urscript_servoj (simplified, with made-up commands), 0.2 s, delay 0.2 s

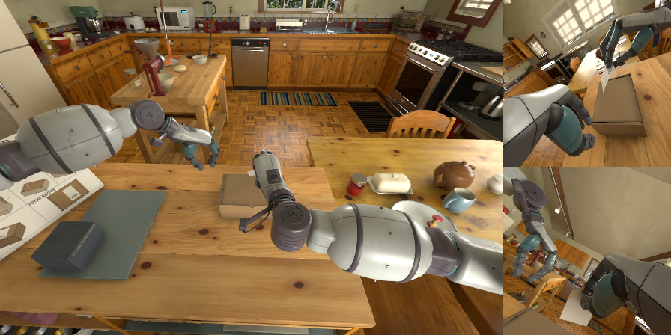R joints 75 37 -88 125 152 70 -89, 661 65 204, 74 26 -62, 60 16 78, 0, tips 22 48 152, 29 64 154, 5 66 153. L joints 81 62 -69 100 95 -51 -23, 707 260 162, 2 -9 -100, -59 80 -8, 19, tips 22 -38 153, 30 -78 155, 6 -78 155. Torso joints 525. Base. Head 9 41. Camera 164 11 647, 74 11 -66, 15 -99 0
right: servoj([1.3028, 0.6433, -1.5328, 2.1793, 2.6450, 1.2199, -1.5501])
right: rq_move(255)
right: set_thumb([0.022, 0.048, 0.152])
right: set_index([0.029, 0.064, 0.154])
right: set_middle([0.005, 0.066, 0.153])
left: servoj([1.4064, 1.0786, -1.2023, 1.7483, 1.6578, -0.8970, -0.3985])
left: rq_move(214)
left: set_thumb([0.022, -0.038, 0.153])
left: set_index([0.030, -0.078, 0.155])
left: set_middle([0.006, -0.078, 0.155])
set_torso([0.525])
set_base([0.000, 0.000, 0.0000])
set_head([0.1511, 0.7197])

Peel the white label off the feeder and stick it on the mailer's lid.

right: servoj([1.2228, 0.5680, -1.5095, 2.0751, 2.5730, 1.2982, -1.4668])
right: set_thumb([0.022, 0.056, 0.150])
right: set_index([0.029, 0.057, 0.151])
right: set_middle([0.006, 0.064, 0.152])
left: servoj([1.4105, 1.0710, -1.2078, 1.7546, 1.6373, -0.8997, -0.3788])
left: rq_move(213)
set_base([0.000, 0.000, -0.0001])
